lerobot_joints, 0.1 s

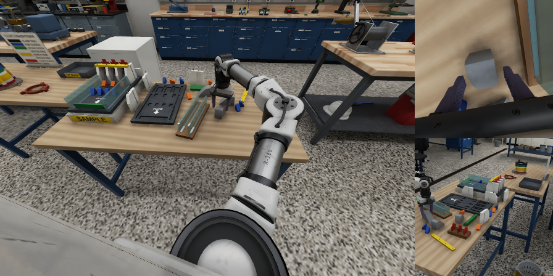R joints 19 102 -96 62 -76 90 -132, 873 137 66, 0 1 -100, 9 100 1, 65. Torso joints 523. Base. Head 17 48. Camera 246 23 513, 64 19 -74, 29 -96 0
{"j1.pos": 19.2, "j2.pos": 102.4, "j3.pos": -95.8, "j4.pos": 62.3, "j5.pos": -76.2, "j6.pos": 90.3, "j7.pos": -132.1, "grip.pos": 59, "t1.pos": 523.1, "forward.pos": 0.0, "left.pos": 0.0, "turn_left.pos": 0.0, "pan.pos": 16.8, "tilt.pos": 48.0}

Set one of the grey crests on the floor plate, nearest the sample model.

{"j1.pos": 19.4, "j2.pos": 101.3, "j3.pos": -96.3, "j4.pos": 62.9, "j5.pos": -76.9, "j6.pos": 89.2, "j7.pos": -131.7, "grip.pos": 59, "t1.pos": 523.1, "forward.pos": 0.0, "left.pos": 0.0, "turn_left.pos": 0.0, "pan.pos": 16.8, "tilt.pos": 48.0}
